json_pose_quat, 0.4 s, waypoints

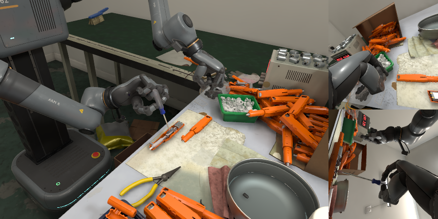R 683 -7 881, 97 -24 2, 18 78 59, 1, tips 17 33 107, 25 56 108, 6 45 63, -14 43 57. L 726 199 830, 13 -15 -98, -90 -43 -6, 0, tips 24 -44 81, 24 -48 124, 6 -44 75, -13 -40 67. Camera 956 -388 1192, -46 67 -57, 82 58 2
{"right": {"position": [0.683, -0.007, 0.881], "rotation": [0.700, 0.298, 0.634, 0.139], "gripper": 0.001, "thumb": [0.017, 0.033, 0.107], "index": [0.025, 0.056, 0.108], "middle": [0.006, 0.045, 0.063], "ring": [-0.014, 0.043, 0.057]}, "left": {"position": [0.726, 0.199, 0.830], "rotation": [0.026, 0.840, -0.533, 0.094], "gripper": 0.000, "thumb": [0.024, -0.044, 0.081], "index": [0.024, -0.048, 0.124], "middle": [0.006, -0.044, 0.075], "ring": [-0.013, -0.040, 0.067]}}

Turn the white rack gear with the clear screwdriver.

{"right": {"position": [0.684, -0.006, 0.878], "gripper": 0.000, "thumb": [0.018, 0.039, 0.105], "index": [0.024, 0.050, 0.105], "ring": [-0.013, 0.043, 0.056]}, "left": {"rotation": [0.027, 0.840, -0.534, 0.093], "thumb": [0.024, -0.044, 0.080], "index": [0.023, -0.047, 0.124], "ring": [-0.013, -0.041, 0.066]}}
